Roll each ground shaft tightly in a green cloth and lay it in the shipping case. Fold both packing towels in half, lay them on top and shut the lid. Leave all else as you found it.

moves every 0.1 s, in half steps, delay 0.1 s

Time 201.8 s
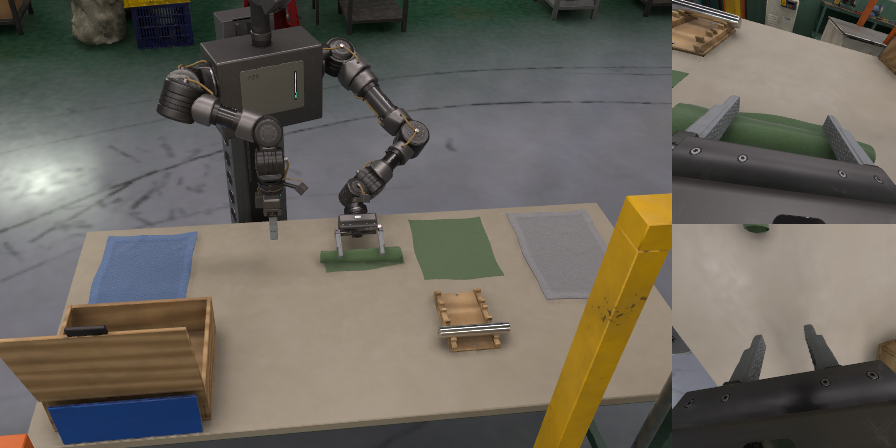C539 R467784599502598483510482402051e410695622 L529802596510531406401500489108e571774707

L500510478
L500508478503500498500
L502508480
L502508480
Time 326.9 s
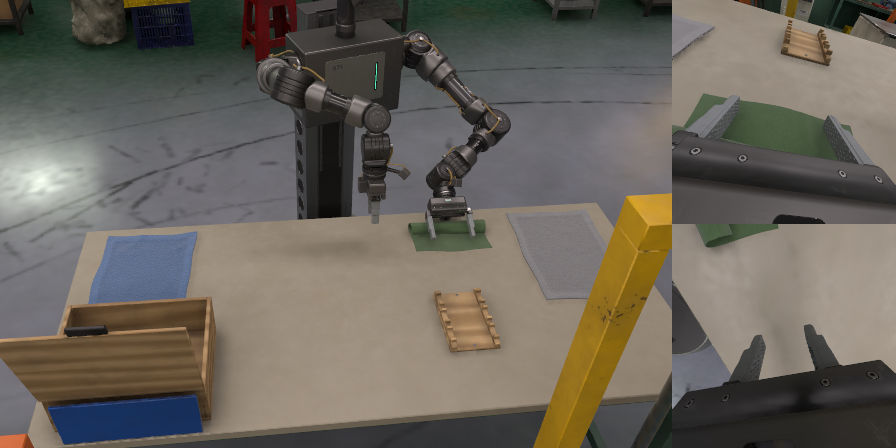C539 R537785618502598483511483402052e480695645 L598804621510536407401500490109e642775730

L497484535494500499500
L497486535496500500500
L497486535496500500500
L499492532494498499500
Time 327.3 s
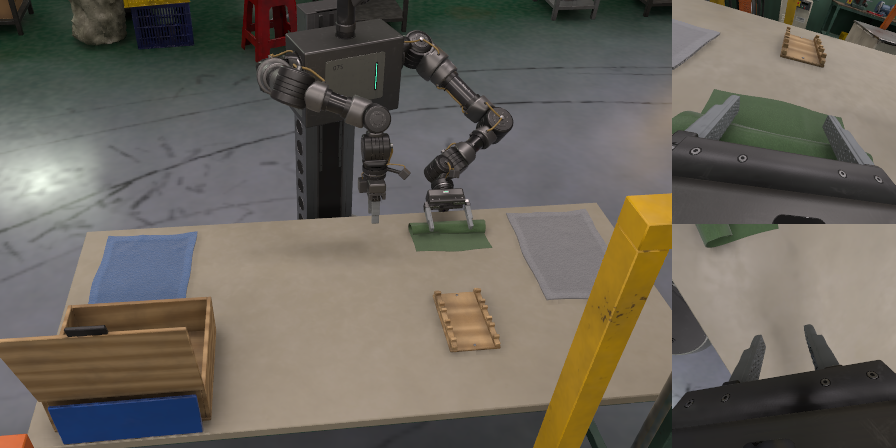C539 R537785618502598483511483402052e480695645 L597801628510533406401500490109e645775734

L497498525
L498508515
L500508507
L499508503
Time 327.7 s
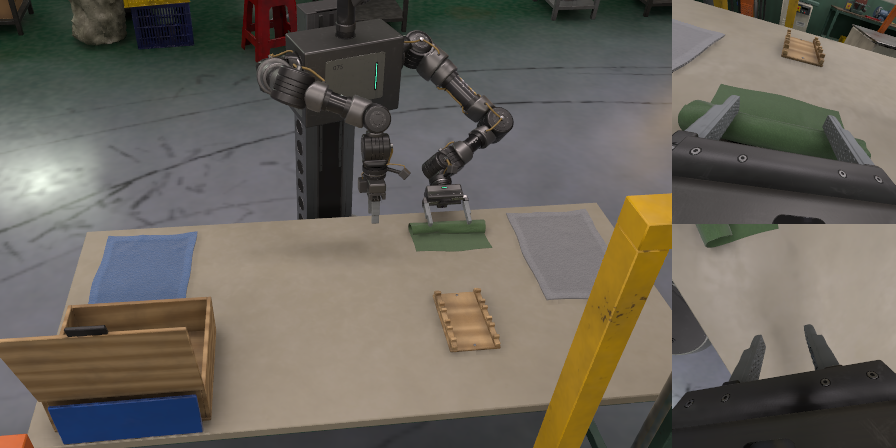C539 R537785618502598483511483402052e480695645 L597801632511531405401500489109e646776736

hold
L500504500
hold
hold
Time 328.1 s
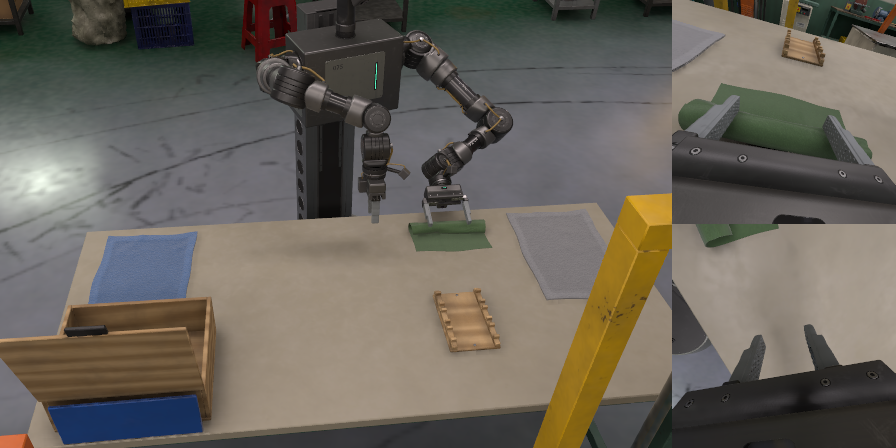C539 R537785618502598483511483402052e480695645 L597801632511530405401500489109e646776736

hold
L500506500
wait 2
L500508500
L501508497
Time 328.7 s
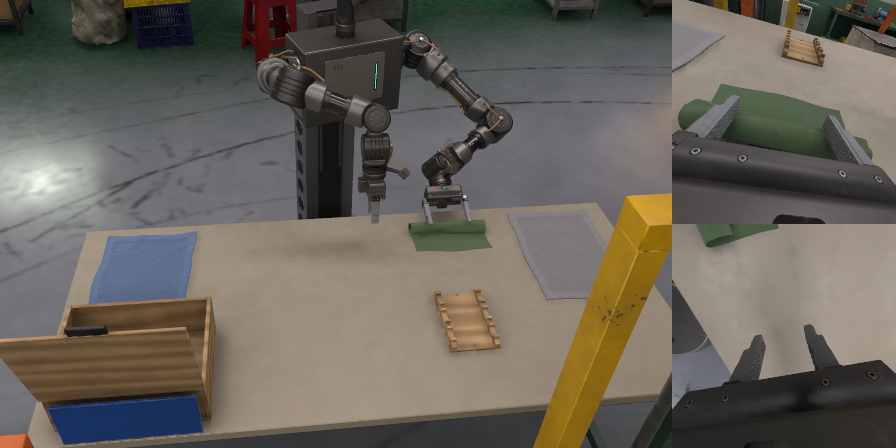C539 R537785618502598483511483402052e480695645 L597801632511530405401500489109e646776736

L500508493
L501510487
L503510482504500502500
L502510480
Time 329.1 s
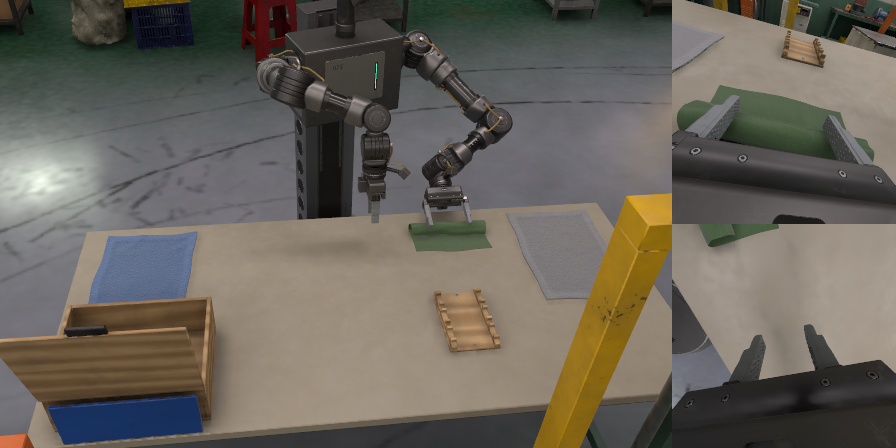C539 R537784618502598483511483402052e480695645 L597801631511530405401500489109e645776736

L502510477
L503508479504500502500
L503508479
L503510479
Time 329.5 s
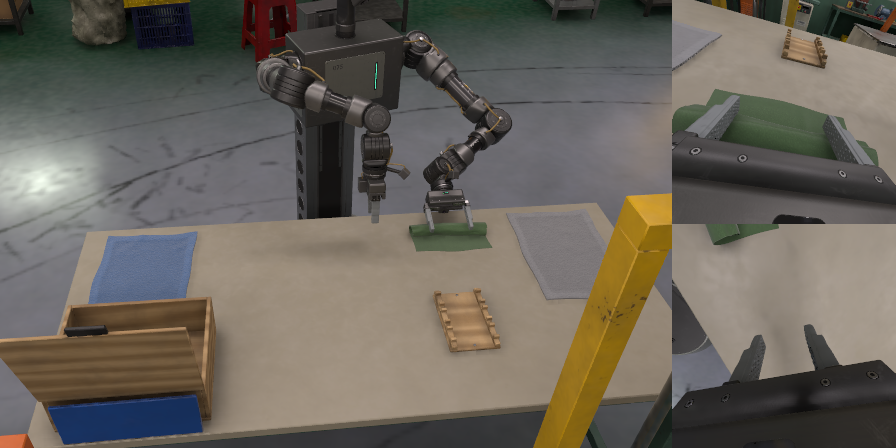C539 R537785618502598483511483402052e480695645 L598802626511531406401500489109e644776734

L500508478503500501500
L500508478
L502508477504500502500
L503508479
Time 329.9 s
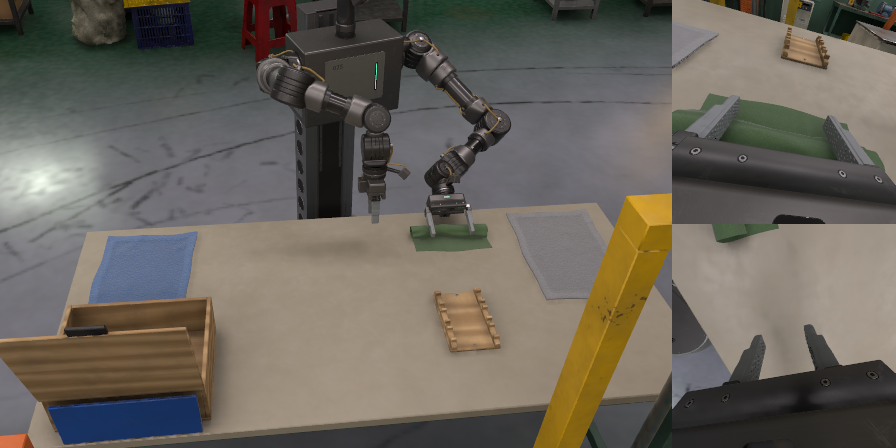C539 R537785618502598483511483402052e480695645 L598803622511532406401500489109e643775731

L503508479503500501500
L500508478503500501500
L502508477
L502508477503500501500
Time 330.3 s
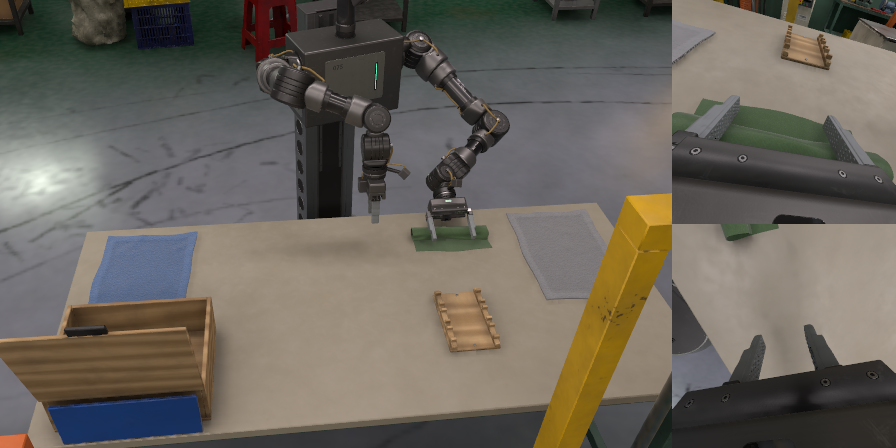C539 R537785618502598483511483402052e480695645 L598804618511534407401500489109e641775729

L503508479
L502506480503500501500
L502506480
L503508479
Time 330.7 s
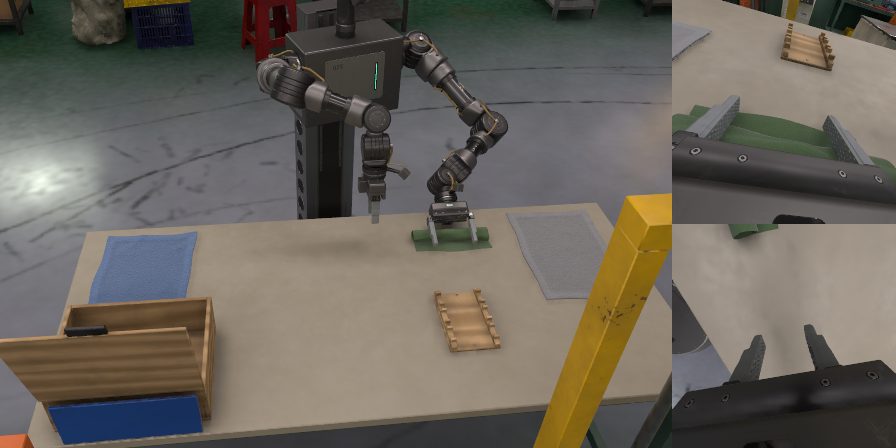C539 R537785618502598483511483402052e480695645 L599805614511536407401500489109e639775727

L503506482501500502500
L502506485
L500504488
L500504493501500502500
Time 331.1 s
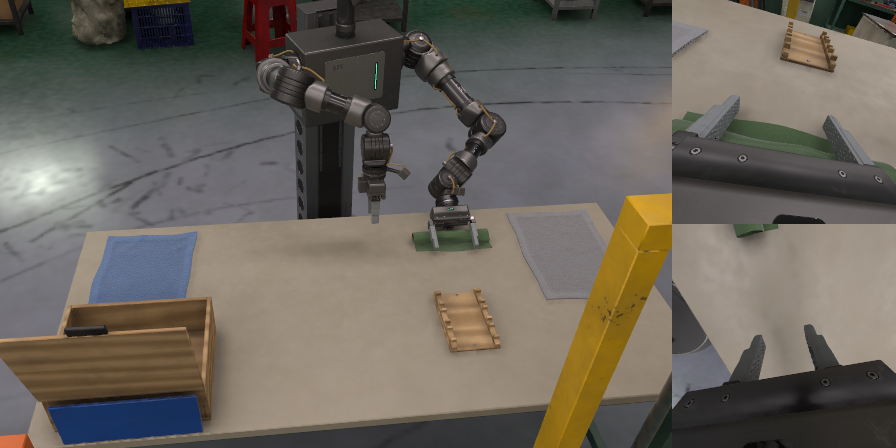C539 R537785618502598483511483402052e480695645 L599805610511536407401500489109e637775725

L500506496
hold
hold
L500504500
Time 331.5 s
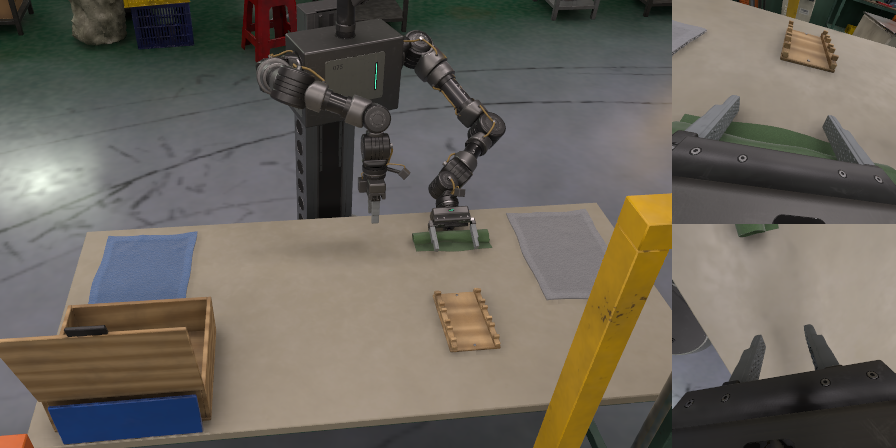C539 R537785618502598483511483402052e480695645 L599806609511537408401501489109e637774724

hold
hold
L500496500500500500500
L500492500
L500484507498500501500
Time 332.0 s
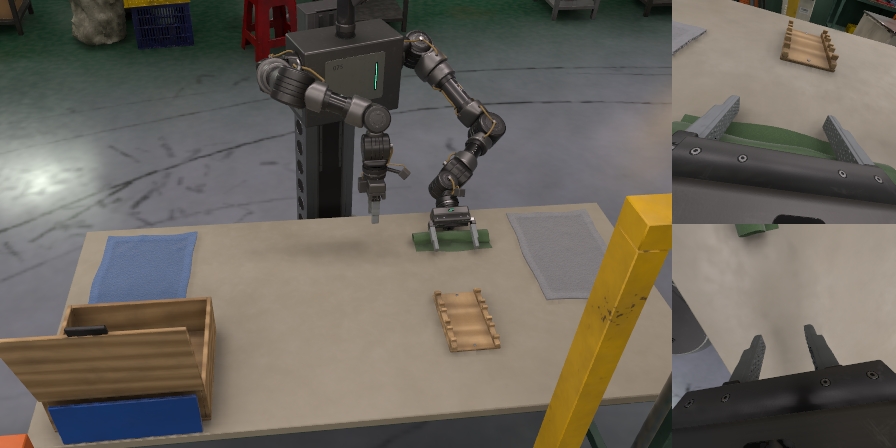C539 R537785618502598483511483402052e480695645 L599805609511537408401501489109e637774724

L499482517497500502500
L498480527494500502500
L495482534494502502500
L495484537496502500500
